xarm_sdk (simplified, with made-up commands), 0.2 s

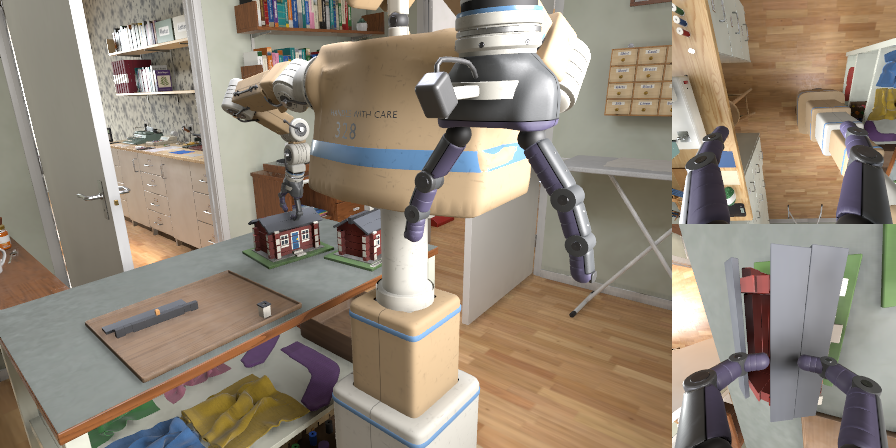R -196 -634 140, -6 -37 -93, 15 92 -37, 29, tips 0 -24 130, 0 22 131. L 408 390 438, 0 0 -100, 0 -100 0, 126, tips 0 75 146, 0 -74 147. Base. Camera 750 562 575, -67 -68 -30, -70 71 -5
right.set_servo_cartesian([-195.6, -633.8, 140.0, -158.2, 0.2, 170.7])
right.set_gripper_position(196)
right.move_thumb(0.0, -23.6, 130.2)
right.move_index(0.0, 22.1, 130.6)
left.set_servo_cartesian([407.9, 390.5, 437.8, -179.9, 0.2, 0.0])
left.set_gripper_position(850)
left.move_thumb(0.0, 74.5, 146.0)
left.move_index(0.0, -74.1, 146.5)
base.move(0.0, 0.0, 0.0)

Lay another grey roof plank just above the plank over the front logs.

right.set_servo_cartesian([-195.7, -633.7, 140.0, -158.2, 0.2, 170.7])
right.set_gripper_position(245)
right.move_thumb(0.0, -26.8, 130.2)
right.move_index(0.0, 25.6, 130.7)
left.set_servo_cartesian([407.8, 390.4, 437.8, -179.9, 0.1, 0.0])
